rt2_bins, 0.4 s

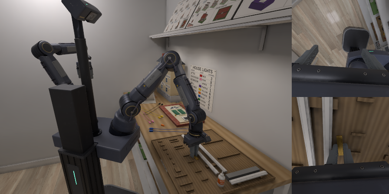R 45 -572 904, 0 -1 -100, -71 70 -1, 13. L 322 310 1231, 0 0 -100, 0 -100 0, 110. Base. Camera -693 -589 1471, 89 34 -32, 34 -94 -3

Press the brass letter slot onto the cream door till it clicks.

0 128 128 145 128 128 128 255 128 128 128 128 128 128 0 128 128 128
